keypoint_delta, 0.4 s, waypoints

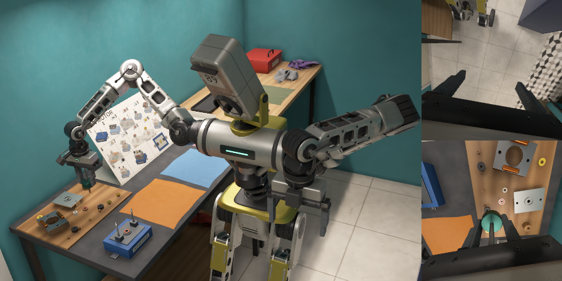R -515 825 1273, -1 100 0, -94 0 34, 42. L 160 635 750, 0 100 0, 88 0 -47, 110. Base. Camera 970, -3 47 88, 100 7 0

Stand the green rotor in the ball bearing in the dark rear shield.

R588511370490499494511500504 L500500500501500500501500500 B500500500
